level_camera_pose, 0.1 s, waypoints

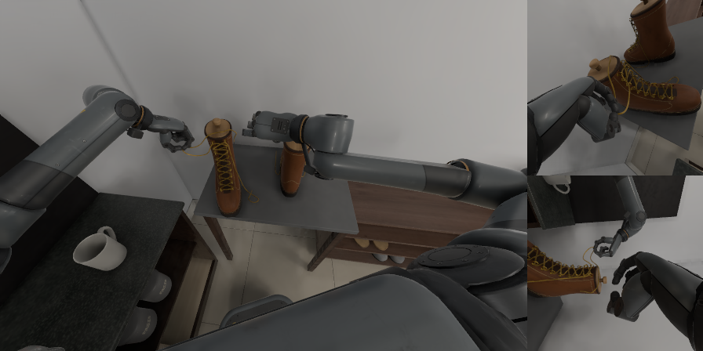R -15 310 429, -31 58 75, -93 -36 -10, 4, tips 17 32 107, 25 61 109, 6 44 75, -13 40 66. L -273 393 450, 0 100 0, -69 0 -73, 0, tips 17 -40 108, 24 -51 109, 6 -44 65, -13 -42 58. Base. Camera 630, 0 76 65, 100 0 0
R496578357469558575407464490004t500500500i500500500m500500500r500500500 L432598363500600500431500427000t500500500i500500500m500500500r500500500 B500500500

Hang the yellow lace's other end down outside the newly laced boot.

R496578357469558576407464489006r500501500 L433609363500600501431500427000t501496498i499505496r500501500
